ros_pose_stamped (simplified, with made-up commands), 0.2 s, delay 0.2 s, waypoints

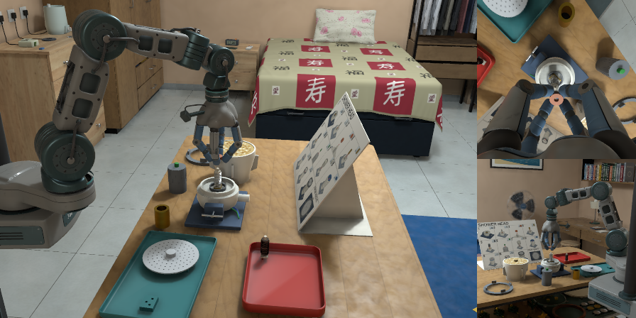R 547 103 165, 1 0 -100, 16 99 0, 21, tips 0 -20 156, 19 0 157, 0 20 157, -20 0 157. Base. Camera 554 -1037 675, 4 91 -41, 100 -4 1
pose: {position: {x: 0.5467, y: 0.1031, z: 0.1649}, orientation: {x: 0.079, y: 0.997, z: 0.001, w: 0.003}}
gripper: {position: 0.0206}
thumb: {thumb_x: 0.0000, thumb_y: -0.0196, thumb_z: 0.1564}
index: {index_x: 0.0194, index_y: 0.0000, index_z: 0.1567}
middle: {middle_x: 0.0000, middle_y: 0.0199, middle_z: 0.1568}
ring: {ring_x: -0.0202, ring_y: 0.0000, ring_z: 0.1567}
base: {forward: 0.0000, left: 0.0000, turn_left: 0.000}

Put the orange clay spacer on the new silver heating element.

pose: {position: {x: 0.5460, y: 0.0972, z: 0.1481}, orientation: {x: 0.075, y: 0.997, z: 0.003, w: 0.000}}
gripper: {position: 0.0057}
thumb: {thumb_x: 0.0000, thumb_y: -0.0160, thumb_z: 0.1555}
index: {index_x: 0.0130, index_y: 0.0000, index_z: 0.1537}
middle: {middle_x: 0.0000, middle_y: 0.0128, middle_z: 0.1538}
ring: {ring_x: -0.0128, ring_y: 0.0000, ring_z: 0.1532}
base: {forward: 0.0002, left: 0.0000, turn_left: -0.001}
